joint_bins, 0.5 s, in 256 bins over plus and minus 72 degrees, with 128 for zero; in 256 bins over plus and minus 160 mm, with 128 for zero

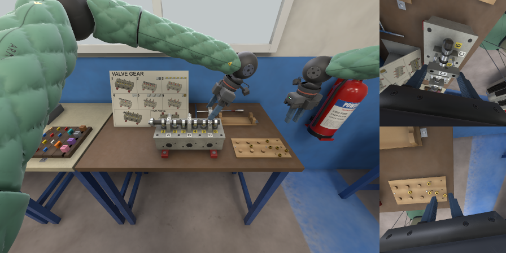R joints -30 124 20 117 111 -65 29, 653 -442 152, 0 0 -100, 14 -99 0, 28. L joints 115 8 -110 100 -71 98 -6, 665 -92 188, 0 46 -89, -100 0 0, 71. Torso joints 562. Base. Head 0 39. Camera 148 -5 532, 77 0 -64, 0 -100 0

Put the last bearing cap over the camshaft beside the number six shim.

128 128 128 128 128 128 128 64 125 128 126 129 125 126 129 143 128 128 128 128 128 128
